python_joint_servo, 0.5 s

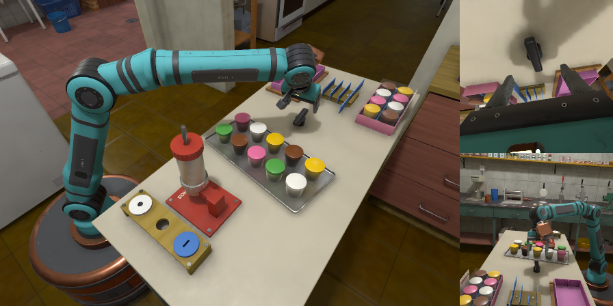R joints -27 21 70 23 72 -57, 801 474 94, 8 46 -88, -99 17 0, 87. Base. Camera 898 -290 642, -31 61 -73, 91 41 -4
arm.servo_j([-0.474, 0.375, 1.224, 0.405, 1.258, -1.001])
arm.gripper.move(0.087)
base.move(0.000, 0.000, 0.000)

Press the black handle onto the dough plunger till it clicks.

arm.servo_j([-0.492, 0.395, 1.323, 0.416, 1.141, -1.025])
arm.gripper.move(0.061)
